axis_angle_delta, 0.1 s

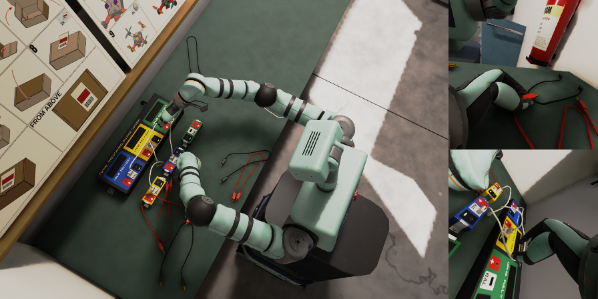R 713 34 120, 31 10 -95, 24 96 18, 10, tips 13 23 104, 13 56 106, 6 36 62. L 463 280 10, 0 88 -48, 100 0 0, 1, tips 13 -30 104, 13 -48 106, 6 -38 53. Base. Camera 323 490 1333, 11 -36 -93, -88 -47 8

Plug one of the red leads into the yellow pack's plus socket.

right position: -0.6 0.0 0.3; rotation: -0.47 -0.84 0.29 0.9; gripper: 1.2; thumb: 0.0 -0.1 0.0; index: 0.0 0.0 0.0; middle: 0.0 0.0 0.0
left position: 0.0 0.0 0.0; rotation: 0.84 0.43 -0.35 0.1; gripper: 0.0; thumb: 0.1 -1.7 -0.7; index: 0.3 1.7 -0.7; middle: 0.0 0.0 0.0
base: 0.0 0.0 0.0
